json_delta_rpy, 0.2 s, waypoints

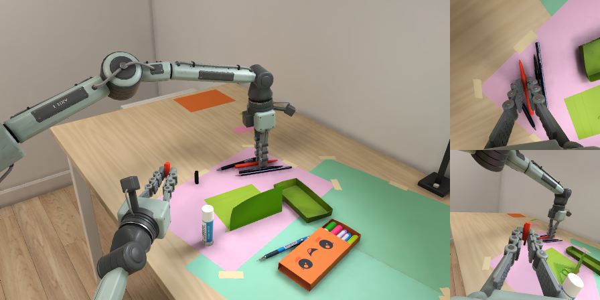R 413 369 134, 0 100 0, 100 0 -1, 11. L 600 659 21, 7 3 -100, 44 -90 0, 10. Camera 631 -272 589, -13 85 -51, 99 15 1

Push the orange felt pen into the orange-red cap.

{"right": {"position": {"x": -0.5, "y": 0.1, "z": 0.3}, "rotation": {"roll": 0.1, "pitch": 12.3, "yaw": 0.1}, "grip": 0.00}, "left": {"position": {"x": -45.1, "y": -37.0, "z": 60.0}, "rotation": {"roll": -0.4, "pitch": -0.5, "yaw": 0.0}, "grip": 0.00}}
